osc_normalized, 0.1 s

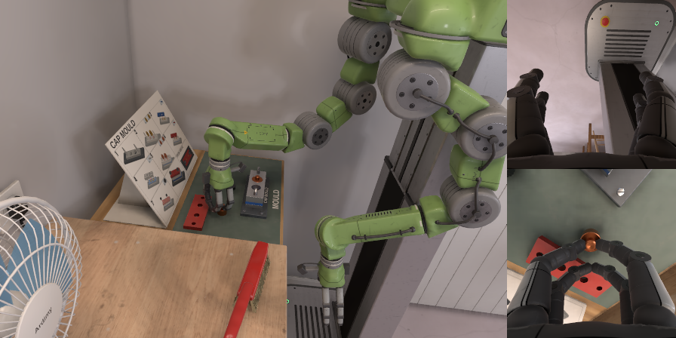R 454 1 837, 0 0 -100, -61 80 0, 11, tips 18 -14 146, 18 13 146, -18 6 143, -18 -6 143. L 98 190 695, -17 0 -99, 0 -100 0, 126, tips 18 74 147, 18 -74 147, -18 -74 147, -18 74 147. Base. Camera 368 857 1520, -1 -85 -53, -99 -5 10

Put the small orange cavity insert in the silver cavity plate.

[-0.031, -0.026, 0.087, -0.001, 0.001, -0.014, 1.00, 0.000, 0.000, 0.000, 0.000, 0.000, 0.000, 0.000, 0.000, 0.000, 0.000, 0.000, 0.000, 0.002, 0.001, -0.001, 0.000, 0.000, 0.000, -1.00, 0.000, 0.000, 0.000, 0.000, 0.000, 0.000, 0.000, 0.000, 0.000, 0.000, 0.000, 0.000, 0.000, 0.000, 0.000]
